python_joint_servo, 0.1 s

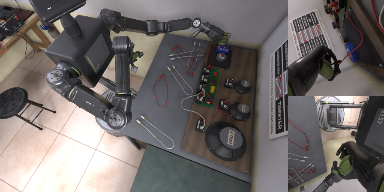R joints 79 12 -56 123 97 -93 -115, 292 85 218, 32 76 -57, -68 -23 -70, 10, tips 17 29 106, 18 65 107, 6 44 74, -10 40 66, -21 39 60. L joints 48 38 -15 58 68 -35 -108, 731 470 120, 81 47 -34, -51 86 0, 0, tips 19 -35 106, 19 -56 109, 7 -45 64, -10 -42 57, -21 -41 52. Torso joints 303. Base. Camera 567 -396 807, -24 40 -88, 93 36 -9
right.servo_j([1.374, 0.214, -0.983, 2.139, 1.692, -1.620, -2.006])
right.gripper.move(0.010)
right.move_thumb(0.017, 0.029, 0.106)
right.move_index(0.018, 0.065, 0.107)
right.move_middle(0.006, 0.044, 0.074)
right.move_ring(-0.010, 0.040, 0.066)
right.move_little(-0.021, 0.039, 0.060)
left.servo_j([0.838, 0.667, -0.260, 1.020, 1.189, -0.602, -1.890])
left.gripper.move(0.000)
left.move_thumb(0.019, -0.035, 0.106)
left.move_index(0.019, -0.056, 0.109)
left.move_middle(0.007, -0.045, 0.064)
left.move_ring(-0.010, -0.042, 0.057)
left.move_little(-0.021, -0.041, 0.052)
torso.move(0.303)
base.move(0.000, 0.000, 0.000)

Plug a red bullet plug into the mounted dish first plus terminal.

right.gripper.move(0.011)
right.move_index(0.018, 0.066, 0.107)
left.servo_j([0.810, 0.656, -0.253, 1.007, 1.217, -0.573, -1.934])
left.move_thumb(0.019, -0.039, 0.104)
left.move_index(0.020, -0.051, 0.107)
left.move_little(-0.021, -0.041, 0.051)
